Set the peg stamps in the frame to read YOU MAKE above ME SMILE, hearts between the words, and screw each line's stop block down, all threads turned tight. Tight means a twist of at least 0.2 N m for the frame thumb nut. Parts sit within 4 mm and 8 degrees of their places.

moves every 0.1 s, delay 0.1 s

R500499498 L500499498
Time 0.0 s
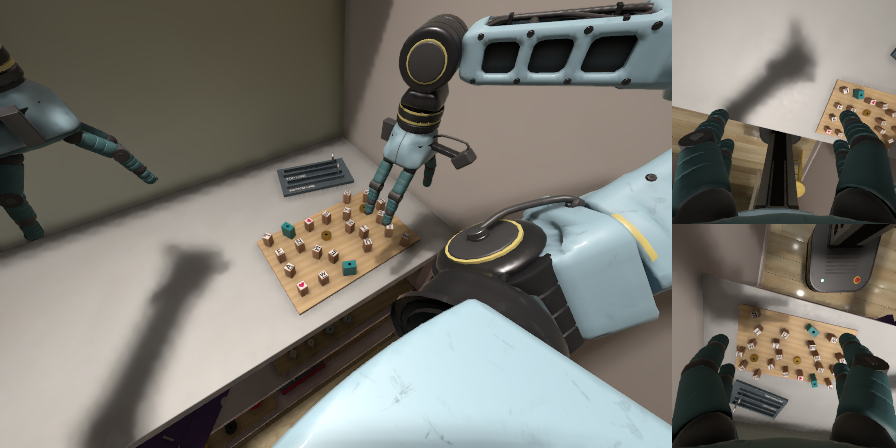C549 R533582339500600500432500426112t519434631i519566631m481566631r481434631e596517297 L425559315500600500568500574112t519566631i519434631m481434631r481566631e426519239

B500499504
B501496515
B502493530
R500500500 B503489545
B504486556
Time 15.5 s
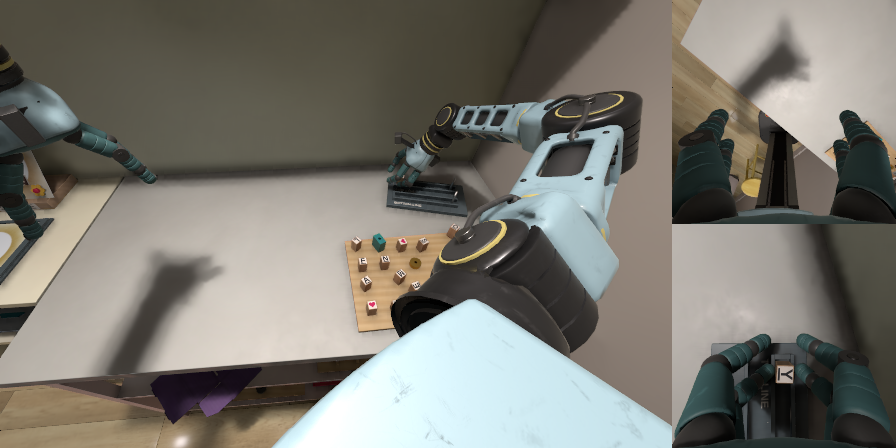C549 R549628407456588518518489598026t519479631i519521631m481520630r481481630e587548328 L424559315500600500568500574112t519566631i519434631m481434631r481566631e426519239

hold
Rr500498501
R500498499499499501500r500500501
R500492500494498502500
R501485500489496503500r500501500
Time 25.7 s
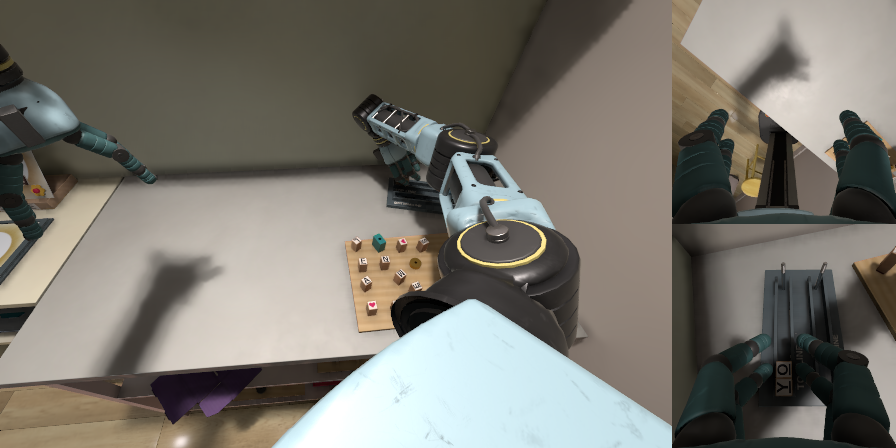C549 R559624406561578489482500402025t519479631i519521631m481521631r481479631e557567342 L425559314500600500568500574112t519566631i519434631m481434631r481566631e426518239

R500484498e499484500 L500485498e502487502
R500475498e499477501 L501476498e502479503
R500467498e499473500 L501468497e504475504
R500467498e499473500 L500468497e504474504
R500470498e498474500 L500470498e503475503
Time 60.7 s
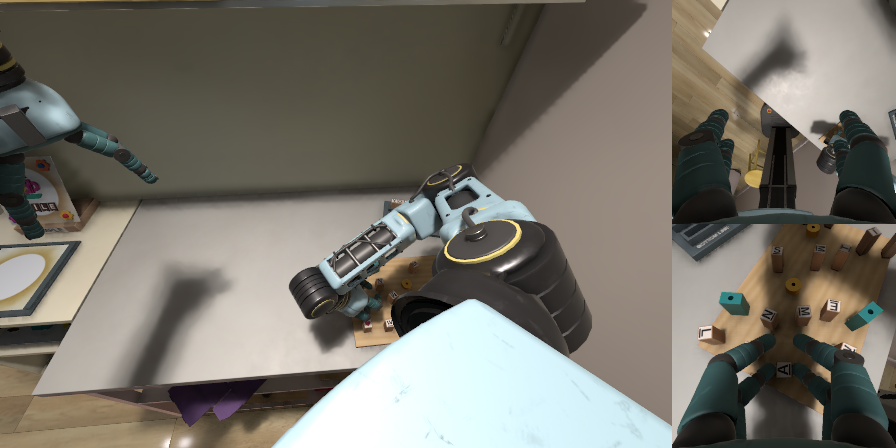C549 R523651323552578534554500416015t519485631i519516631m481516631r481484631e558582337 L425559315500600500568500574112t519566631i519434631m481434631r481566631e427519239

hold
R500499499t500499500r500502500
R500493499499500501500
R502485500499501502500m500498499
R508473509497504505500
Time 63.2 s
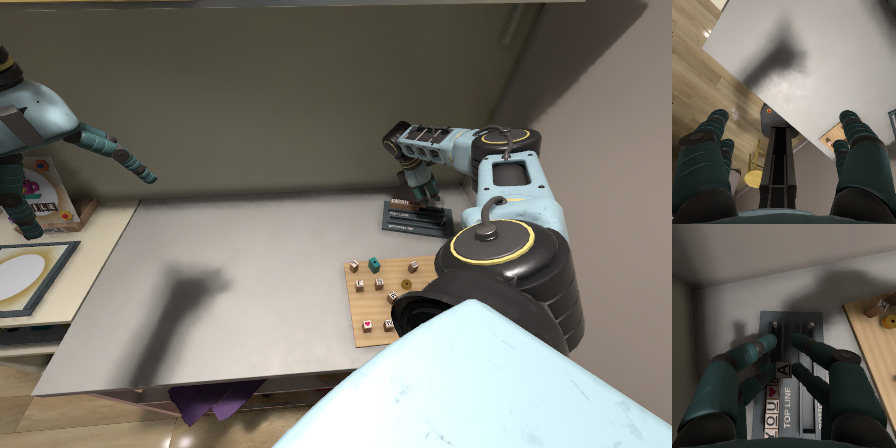C549 R578639401558581489483499401013t519485631i519515631m481515631r481484631e567566339 L425559315500600500568500574112t519566631i519434631m481434631r481566631e426518238

hold
hold
R499499498500500499500
Rr500506498
hold
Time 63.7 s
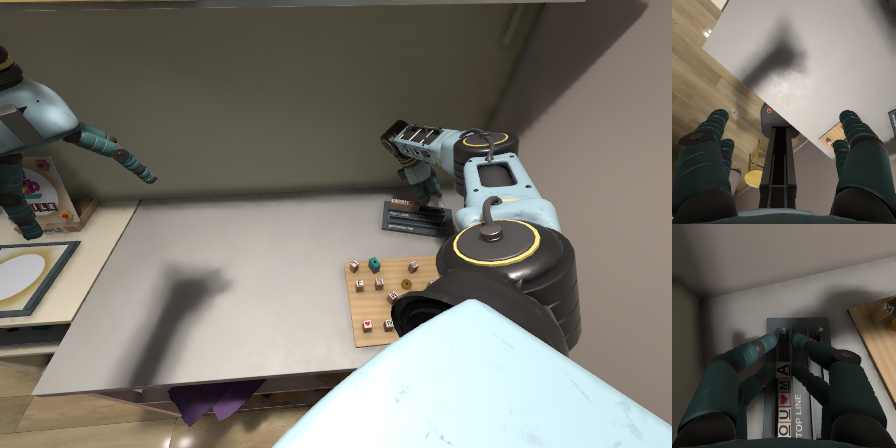C549 R578639402561579489482500402013t519485631i519515631m481515631r481484631e565567340 L425559315500600500568500574112t519566631i519434631m481434631r481566631e426518239

R500499498
hold
R500504498r500506498
R498513498
R497520498
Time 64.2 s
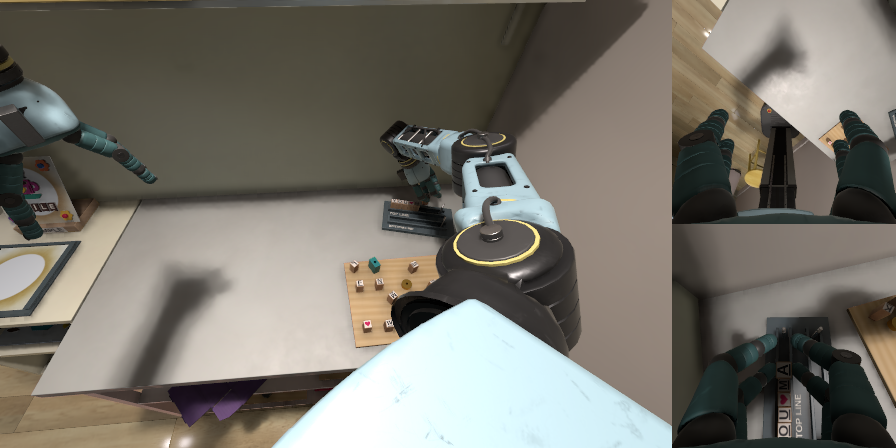C549 R578641402561578488482500402013t519485631i519515631m481515631r481485631e564568340 L425559315500600500568500574112t519566631i519434631m481434631r481566631e426518239

R496523499
R498521499m500495498r500507498
R499517498
R500511498t500494500i500506500m500502498r500499498
R500506498m500503498r500498498
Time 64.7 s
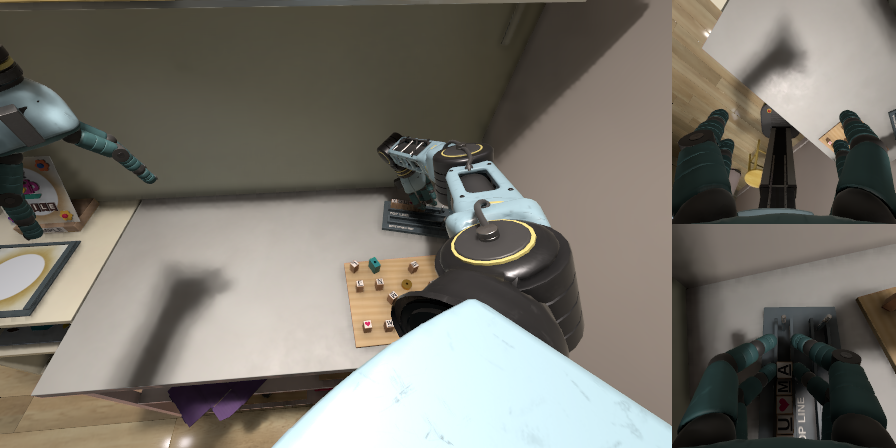C549 R577649402561578488482500402016t519484631i519516631m481516631r481485631e559573340 L425559315500600500568500574112t519566631i519434631m481434631r481566631e426518239

R500503498t500495500m500503499r500497499
Rm500503500r500496500
Rm500503501r500496501
Ri500501500
Rr500498501
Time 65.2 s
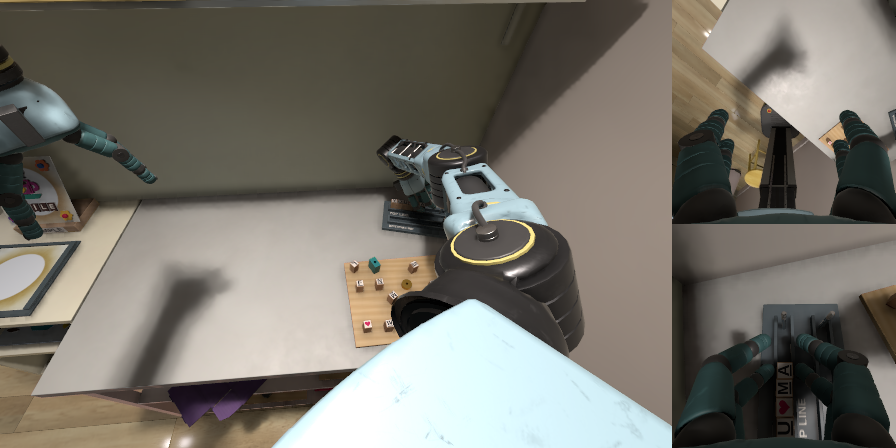C549 R577650402561578488482500402026t519479631i519521631m481521631r481479631e558574340 L425559315500600500568500574112t519566631i519434631m481434631r481566631e426518239

Rm500501501
hold
hold
R500498497
R500497497
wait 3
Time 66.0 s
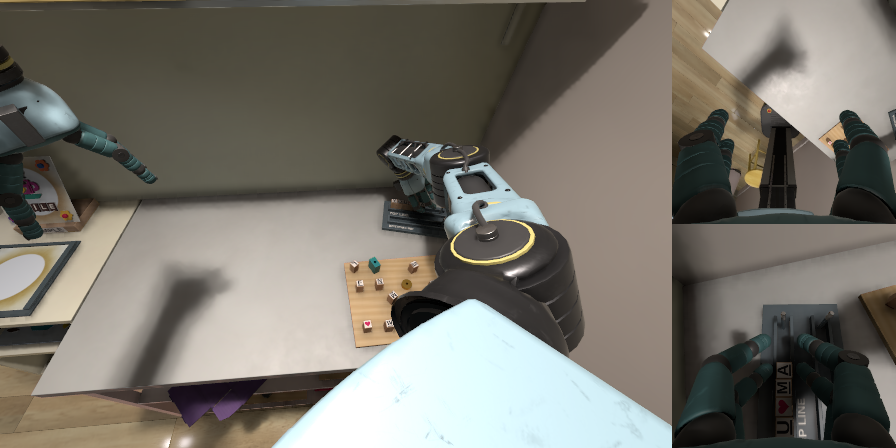C549 R577650402561578488482500402026t519479631i519521631m481521631r481479631e558574340 L425559315500600500568500574112t519566631i519434631m481434631r481566631e426518239

R500492497501498500500
R501486497501496500500
R502482495501491502500
R505481491500486503500
R509486479500481504500
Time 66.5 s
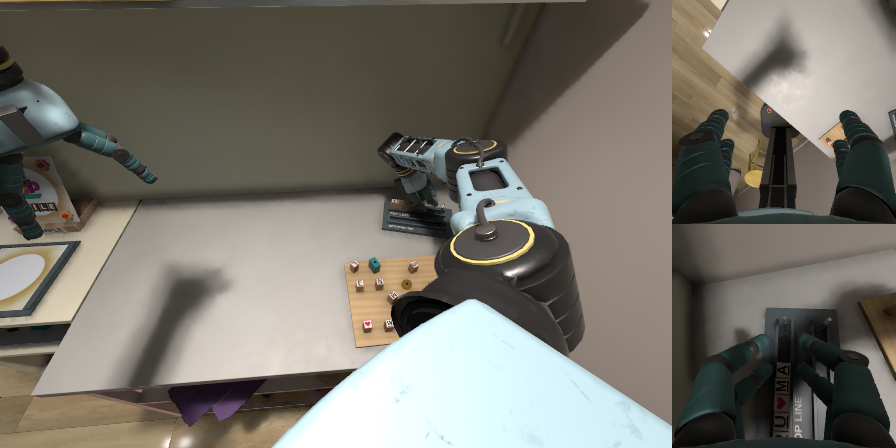C549 R578646401561579494490501400026t519479631i519521631m481521631r481479631e567568339 L425559315500600500568500574112t519566631i519434631m481434631r481566631e426518239

R513491467500479504500
R516496456499478505500
R518498450499477505500
R519499447498477505500
R519499447498477505500
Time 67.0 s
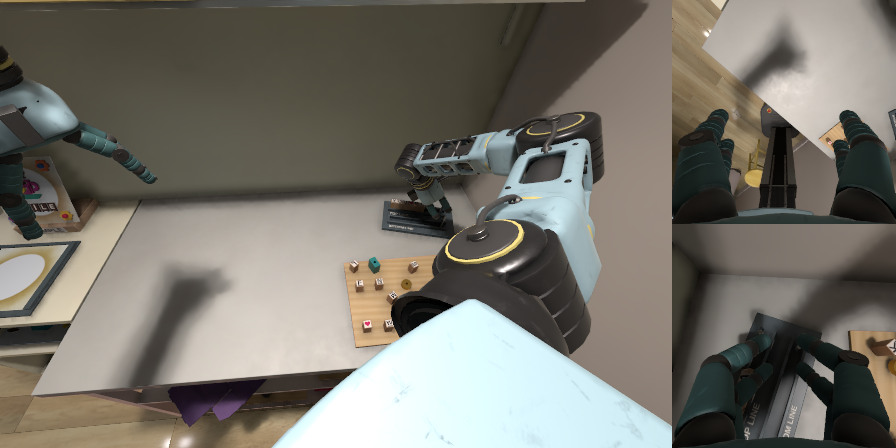C549 R584644387555582513522501402026t519479631i519521631m481521631r481479631e587552328 L424559315500600500568500574112t519566631i519434631m481434631r481566631e426519239

R519499447497478505500e526461468
R519499447497478505500
R518500447497478505500
R518500448497478504500
R517501451497478504500
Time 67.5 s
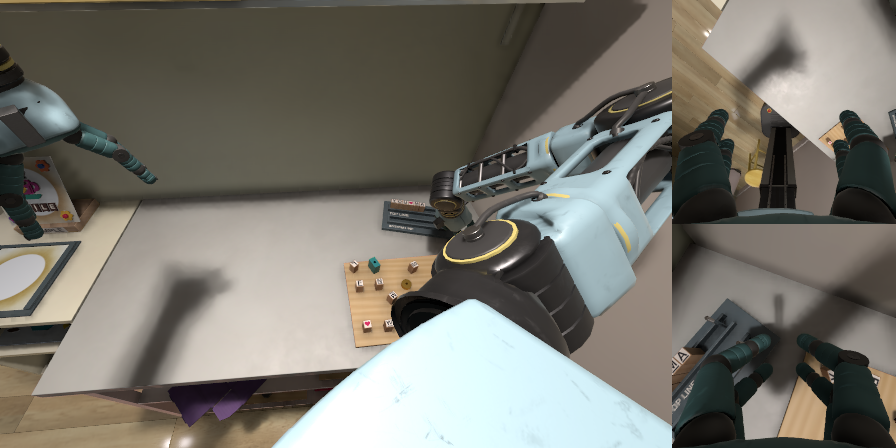C549 R591644367544586527551501414026t519479631i519521631m481521631r481479631e596536315 L424559315500600500568500574112t519566631i519434631m481434631r481566631e426519239

R515501456497479504500
R510503467497484503500
R506505479498490502500
hold
R501503495499498501500
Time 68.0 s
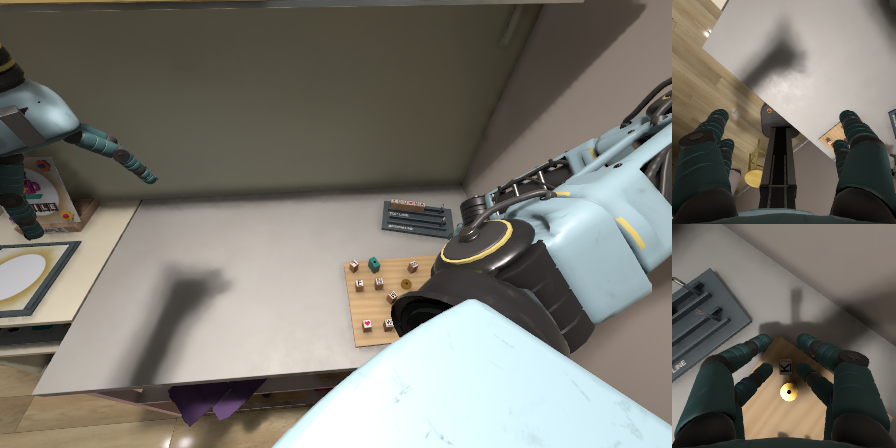C549 R595645355535588532568500426026t519479631i519521631m481521631r481479631e597529309 L424559315500600500568500574112t519566631i519434631m481434631r481566631e426519240

hold
hold
hold
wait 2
R500500500
hold
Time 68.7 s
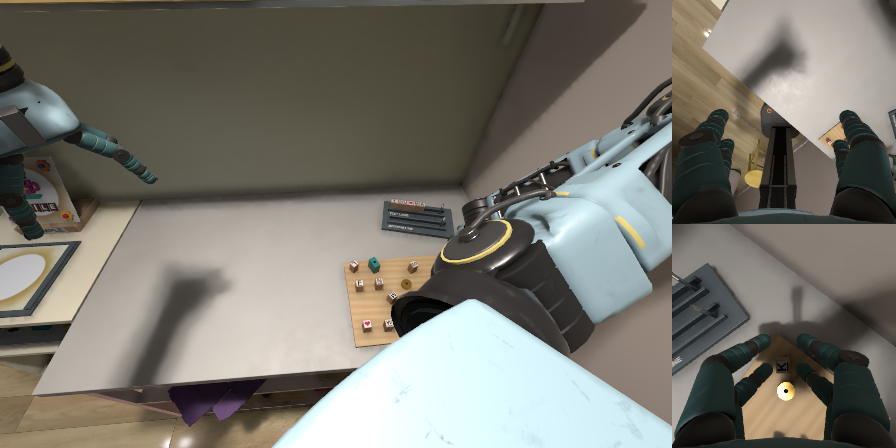C549 R595646355534588532568500427026t519479631i519521631m481521631r481479631e597529309 L424559315500600500568500574112t519566631i519434631m481434631r481566631e426519239

hold
hold
R499504499e502507501
R499509499
R500513499
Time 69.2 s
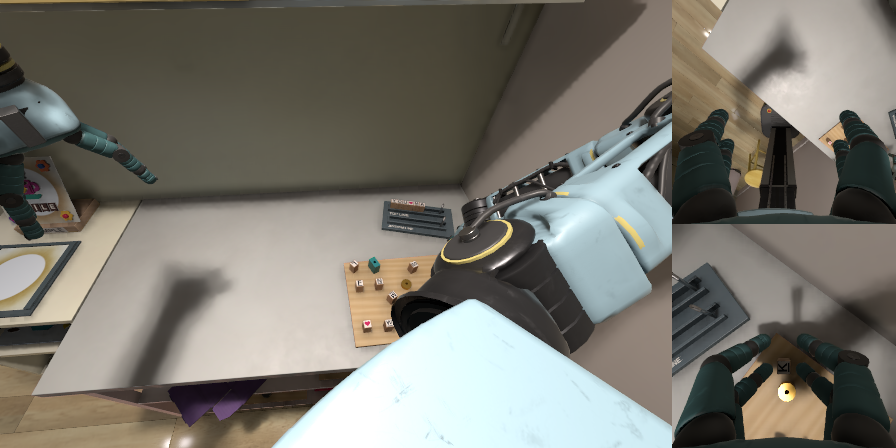C549 R595647355534588532568500427026t519479631i519521631m481521631r481479631e597530310 L424559315500600500568500574112t519566631i519434631m481434631r481566631e426519239

R501514499500499499500t500505500i500495500m500494500r500505500
R500511499
R500508498t500505500i500495500r500505500
Rt500503499i500495499m500495499r500504499
R500502498t500505498i500491497m500491497r500509497
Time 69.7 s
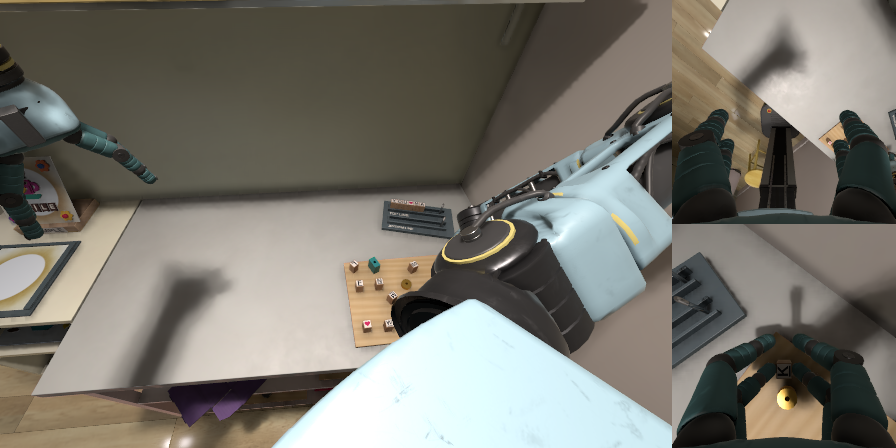C549 R595652355534588532569500427015t519485631i519516631m481516631r481484631e597534312 L424559315500600500568500574112t519566631i519434631m481434631r481566631e426519239

R500500499t500507497i500488495m500487495r500513495
R500498499t500506498i500490496
R500493500500501500500t500497502i500505502m500500501r500500501
R499484503500504500500i500509504
R497471512501509500500
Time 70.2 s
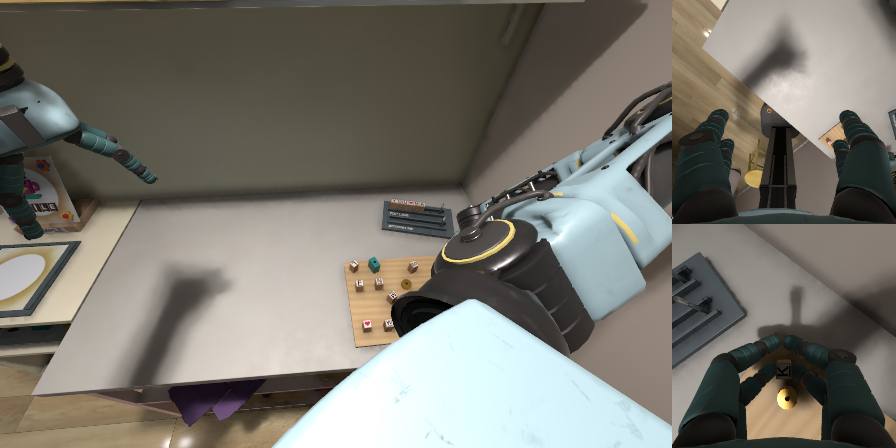C549 R595650356535588532568500426008t519487630i519511630m481516632r481484632e597533311 L424559315500600500568500574112t519566631i519434631m481434631r481566631e426519239

R495462522501515500500r500502500e499487493
R493463531500519500500m500499499e498495500
R491470537500521500500m500498499e497507509
R490481540500523500500r500502499
R488490541500523501500m500498499r500503499
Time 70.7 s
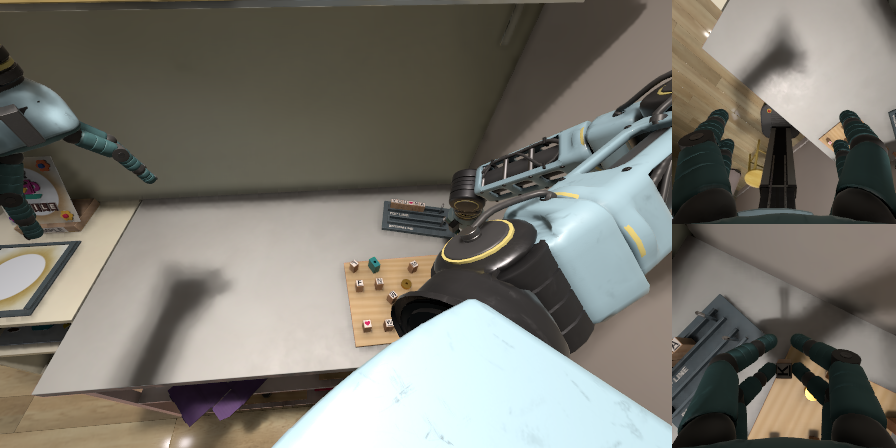C549 R593638368542588522547500412013t519486631i519515631m481516632r481484632e596532312 L424559315500600500568500574112t519566631i519434631m481434631r481566631e426519240

R488496541500523501500
R488498541501523500500m500497499r500503499
R488499541501523500500
R488499541501523500500m500497499
R488499541501523500500m500497498
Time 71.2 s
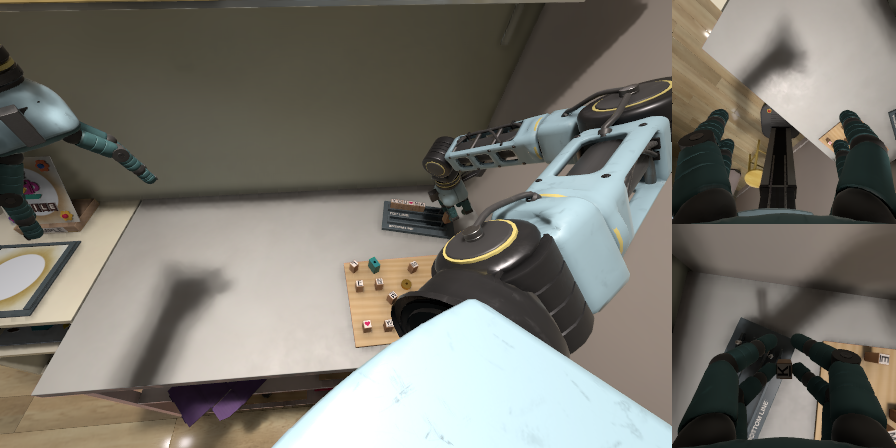C549 R588637385546588507516500401013t519486631i519515631m481516631r481484632e591544324 L424559315500600500568500574112t519566631i519434631m481434631r481566631e426519239

R488500540501523500500r500503498
R489501538501522499500m500496498
R490503533501521499500m500496499
R493506522500516499500r500504499
R496508512501510499500
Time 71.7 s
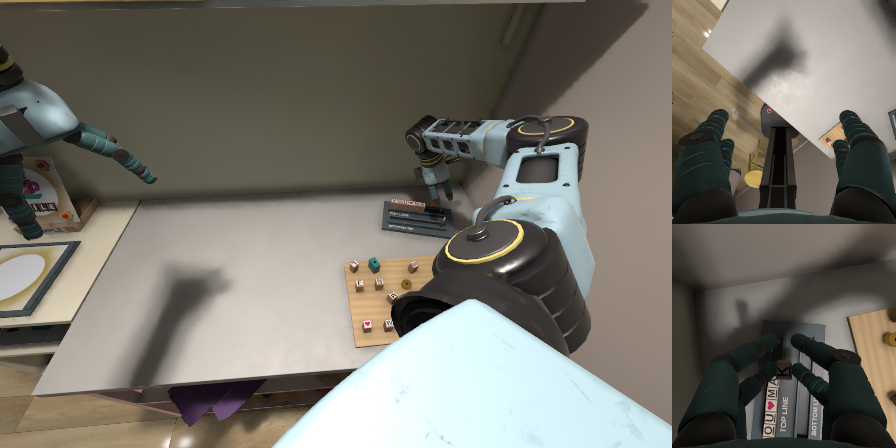C549 R584638399546588493486499401013t519486631i519515631m481516631r481484631e578560334 L424559315500600500568500574112t519566631i519434631m481434631r481566631e426518239

R498507504
hold
Rm500496499
R500499499500500500500
R500499499m500495499
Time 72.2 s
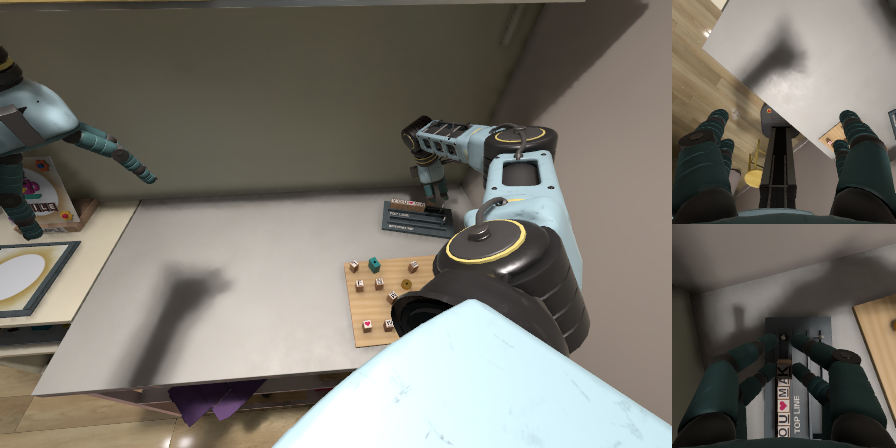C549 R583640401547588492482500402013t519486631i519515631m481516631r481485631e575563336 L424559315500600500568500574112t519566631i519434631m481434631r481566631e426518239

hold
Rr500505499
hold
hold
Rm500495499
R501498498
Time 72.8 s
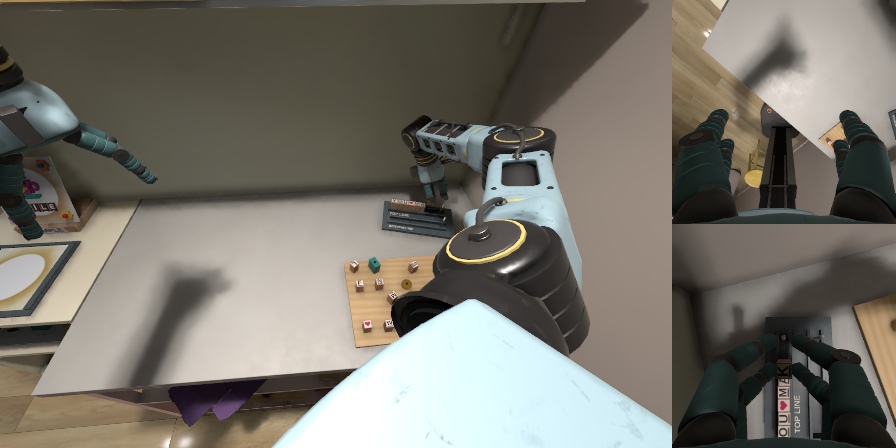C549 R583640401546588491482500402013t519486631i519515631m481515631r481485631e575563336 L425559315500600500568500574112t519566631i519434631m481434631r481566631e426518239

hold
hold
hold
R498508498
R497517499
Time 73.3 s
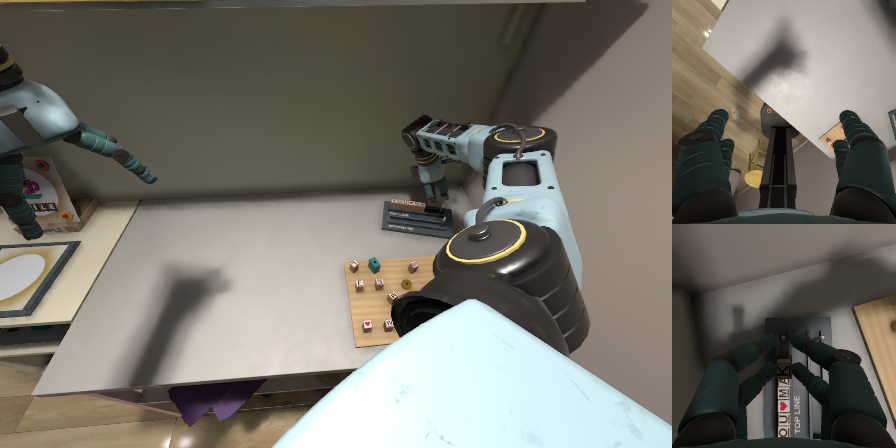C549 R583640401546588491482500402013t519486631i519515631m481515632r481485631e575563336 L425559315500600500568500574112t519566631i519434631m481434631r481566631e426518239

R496523499r500506498
R497523499
R498519498m500494498
R500515498t500494500i500506500m500500498r500500498
R500509498t500493500m500502498r500498498
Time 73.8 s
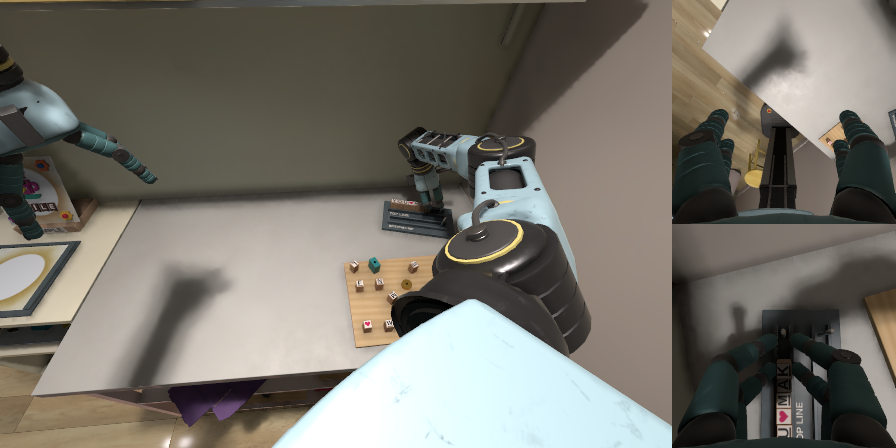C549 R582649401546588491482500402016t519484631i519516631m481516631r481484631e571568337 L425559315500600500568500574112t519566631i519434631m481434631r481566631e426518239

R500505498i500505500m500503498r500497499
Rt500498500m500503499
Rm500503501r500497501
Rm500503501r500497501
Rm500502501
hold
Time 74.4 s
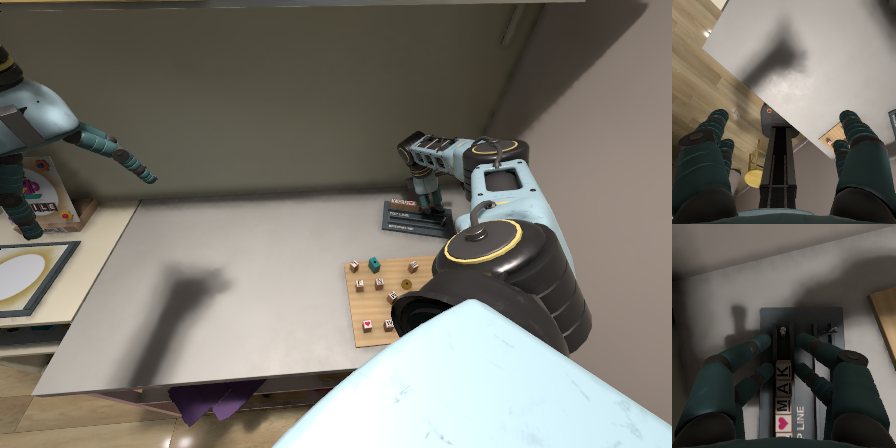C549 R582651401546588491482500402026t519479631i519521631m481520631r481480631e570569337 L425559315500600500568500574112t519566631i519434631m481434631r481566631e426518239

hold
R500492498501501500500
R500485497501503501500
R501477494501509503500
R502473490501516505500
R504478485502521506500
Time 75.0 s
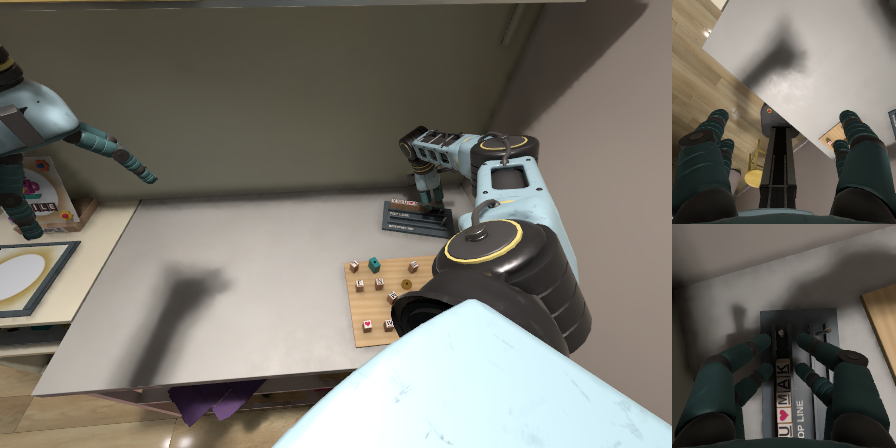C549 R582645400543589489474500403026t519479631i519521631m481521631r481480631e573566336 L425559315500600500568500574112t519566631i519434631m481434631r481566631e426518239

R505487481502524506500
R506494478503525506500
R506497476503525506500
R505498476503525506500
R505499475503525505500
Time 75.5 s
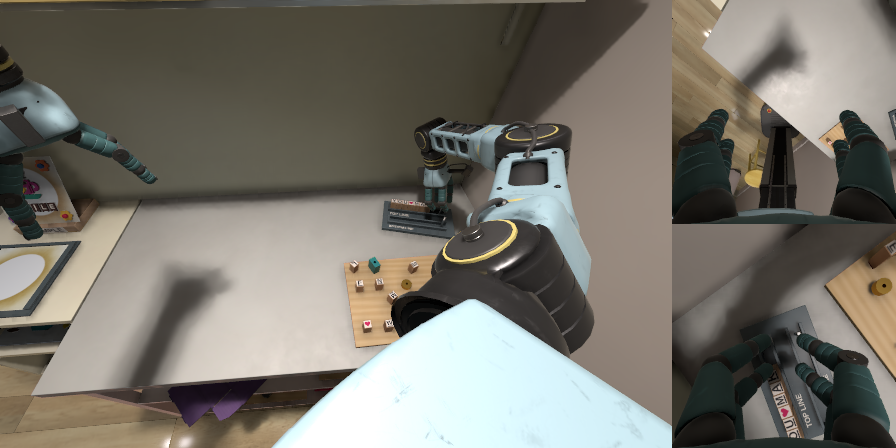C549 R584642392530593480443501418026t519479631i519521631m481521631r481479631e580559333 L424559315500600500568500574112t519566631i519434631m481434631r481566631e426518239

R505500476503526505500
R505499476504526504500
R504499476504526504500
R504499476504526504500
R504499476504526504500
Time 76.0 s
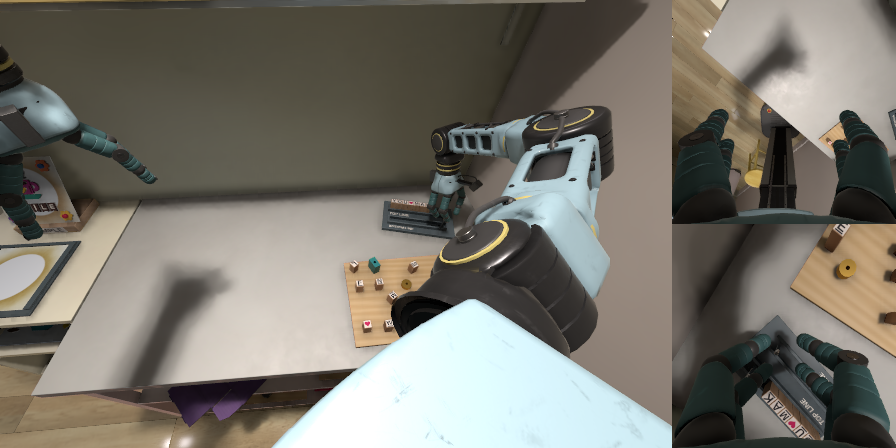C549 R586642383517596477418501443026t519479631i519521631m481521631r481479631e586551329 L424559315500600500568500574112t519566631i519434631m481434631r481566631e426519239

R504499477504525503500
R503499477504525502500e511485489
R503500477504526502500
R502500477503526501500
R503500477503526501500
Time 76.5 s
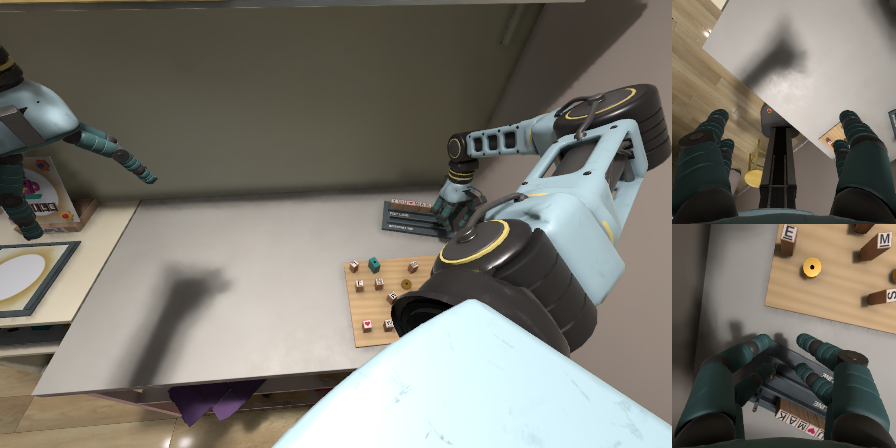C549 R587643374506597478403501476026t519479631i519521631m481521631r481479631e590544324 L424559315500600500568500574112t519566631i519434631m481434631r481566631e426519239

R502499478502526501500
R503499478502526501500
R502499479502526500500
R502499479502526500500
R502499479501526500500
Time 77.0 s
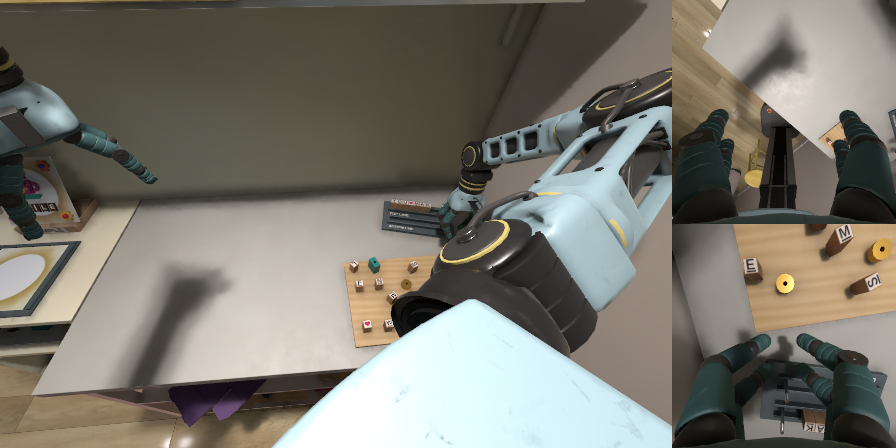C549 R587643366498598481401500512026t519479631i519521631m481521631r481479631e593537319 L424559315500600500568500574112t519566631i519434631m481434631r481566631e426519239

R502499480501526500500
R503499480500525500500
R503499480500525500500
R503498481499526501500
R503499481499526501500
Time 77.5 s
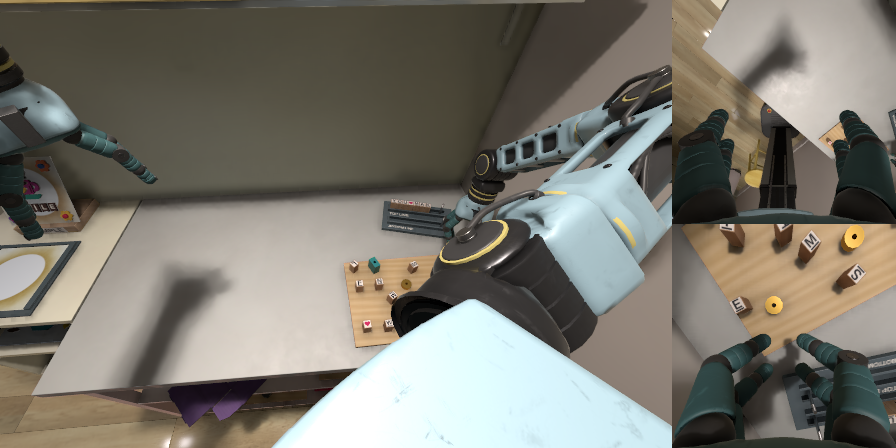C549 R588643358492598483412500547026t519479631i519521631m481521631r481479631e595532315 L424559315500600500568500574112t519566631i519434631m481434631r481566631e426519239

R503499482499526501500
R503499481499526501500
R503499482499526501500
R503499482498526502500
R503499482498525502500
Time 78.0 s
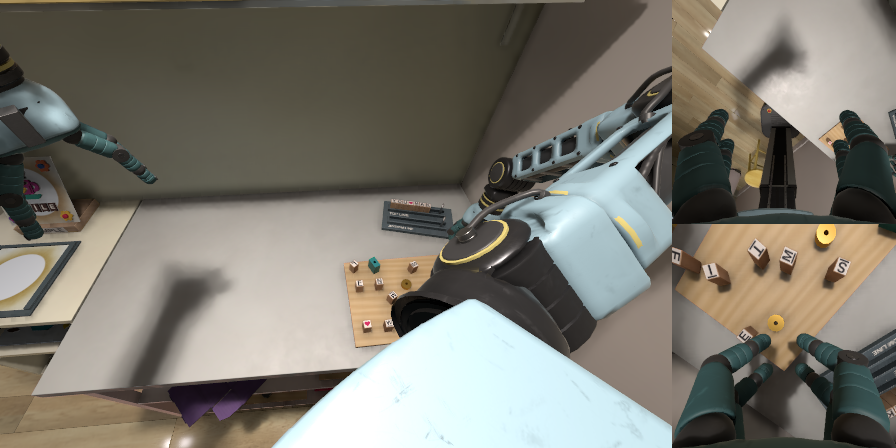C549 R589643352484598486434500575026t519479631i519521631m481521631r481479631e596529311 L424559315500600500568500574112t519566631i519434631m481434631r481566631e426519239

R504498482498525503500
R505498482499525503500
R505498482499526503500e508498483
R505499482499526503500e510500480
R505499483499526503500e512503476
